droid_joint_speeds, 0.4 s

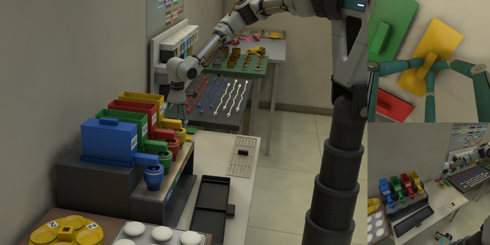R joints 61 70 -101 89 79 -51 -45, 447 -541 23, 0 0 -100, 37 93 0, 8, tips 0 -15 199, 5 7 198, -6 7 198. Torso joints 461. Base. Camera 765 1079 742, -20 -91 -37, -98 20 3

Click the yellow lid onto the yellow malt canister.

[0.22, 0.16, 0.15, 0.37, -0.04, -0.41, 0.18, 1.00, 0.000, 0.000, 0.000, -0.011, 0.002, -0.002, 0.004, 0.003, -0.001, 0.000, 0.000, 0.000, 0.000]
